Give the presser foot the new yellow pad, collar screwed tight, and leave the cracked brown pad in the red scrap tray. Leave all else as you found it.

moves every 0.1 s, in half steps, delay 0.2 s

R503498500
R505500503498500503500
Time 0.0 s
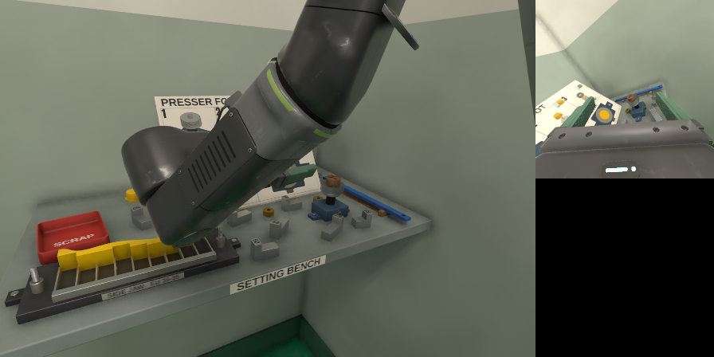C520 R512535373571507570562541433110e526471295

R512502511495500511500
R521506519491500520500
R527508528485500528500
R530510533483500532500
R534512536483500535500
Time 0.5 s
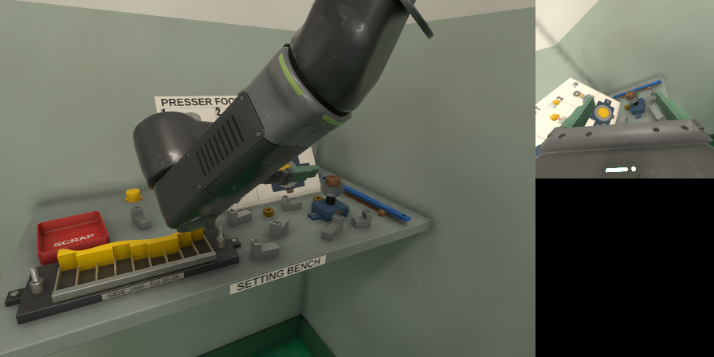C520 R515537377570521569556544430110e531468295

R531512536482500536500
R529512535482500536500
R529512535480500535500
R530512533479502534500
R529512532480504532500
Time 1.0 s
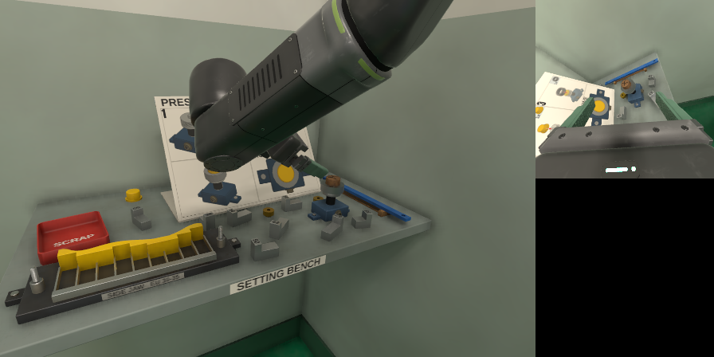C520 R523541387558553562541547422110e542463294

R529514532480504532468
R527514531477504533500
R527514531477504533500
R527514531478506531500
R527514531477508530500
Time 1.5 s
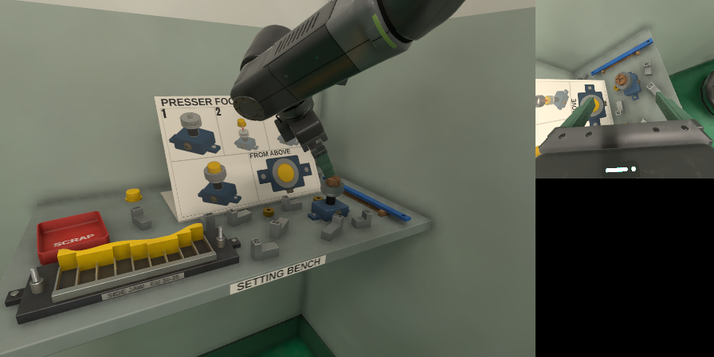C520 R530545396540579546525539411110e550462297

R525516530475508529500
R525516527475508529500
R523516526473508528500
R524516524472508527500
R524516524473508525500
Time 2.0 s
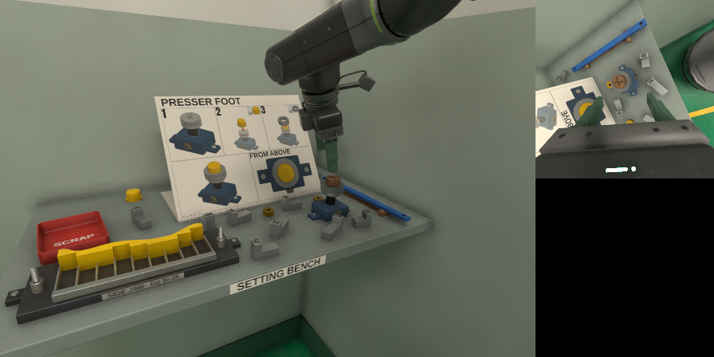C520 R537549404519595524509522403078e553465308

R523514523474508523500
R518512520477508518500
R512510514484506513500
R508504506491504509500
hold
